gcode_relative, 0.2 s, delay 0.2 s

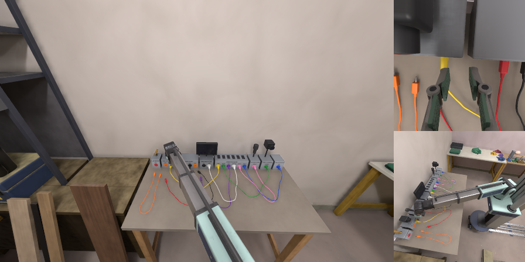R 839 371 927, 33 3 -94, 10 -100 0, 30. Base. Camera 45 172 1692, 86 2 -50, 2 -100 0

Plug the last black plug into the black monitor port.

G91 G1 X-3.5 Y-39.7 Z-1.5 A0.0 B0.0 C7.2 S29.9
